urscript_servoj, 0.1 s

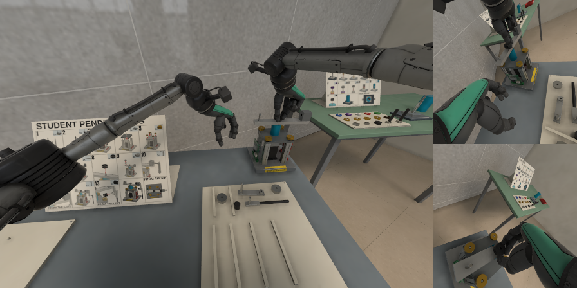R joints 128 12 -120 50 87 -81 81, 727 -173 980, 0 -1 -100, 69 -72 0, 12, tips 16 30 124, 21 66 126, 6 48 119, -10 43 56, -22 42 51. L joints 95 29 -66 82 78 -70 17, 630 25 939, -10 -12 -99, -81 58 1, 47, tips 15 -16 124, 23 -78 125, 7 -78 125, -10 -40 66, -21 -39 60. Torso joints 155. Base. Head 6 21. Camera 201 10 1212, 82 10 -57, 10 -99 -3
servoj([2.2416, 0.2015, -2.1024, 0.8662, 1.5262, -1.4128, 1.4112]) # right
rq_move(224) # right
set_thumb([0.016, 0.030, 0.124]) # right
set_index([0.021, 0.066, 0.126]) # right
set_middle([0.006, 0.048, 0.119]) # right
set_ring([-0.010, 0.043, 0.056]) # right
set_little([-0.022, 0.042, 0.051]) # right
servoj([1.6643, 0.5113, -1.1574, 1.4271, 1.3639, -1.2304, 0.2932]) # left
rq_move(130) # left
set_thumb([0.015, -0.016, 0.124]) # left
set_index([0.023, -0.078, 0.125]) # left
set_middle([0.007, -0.078, 0.125]) # left
set_ring([-0.010, -0.040, 0.066]) # left
set_little([-0.021, -0.039, 0.060]) # left
set_torso([0.155])
set_base([0.000, 0.000, 0.0000])
set_head([0.1073, 0.3618])

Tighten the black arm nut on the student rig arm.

servoj([2.2226, 0.1809, -2.0373, 0.8040, 1.4873, -1.4442, 1.3693]) # right
rq_move(213) # right
set_thumb([0.018, 0.029, 0.124]) # right
set_index([0.021, 0.068, 0.126]) # right
set_middle([0.006, 0.054, 0.121]) # right
servoj([1.6729, 0.4546, -1.2396, 1.5025, 1.2411, -1.2062, 0.5023]) # left
rq_move(131) # left
set_thumb([0.015, -0.016, 0.125]) # left
set_little([-0.021, -0.039, 0.059]) # left
set_torso([0.154])
set_base([0.000, 0.000, -0.0002])
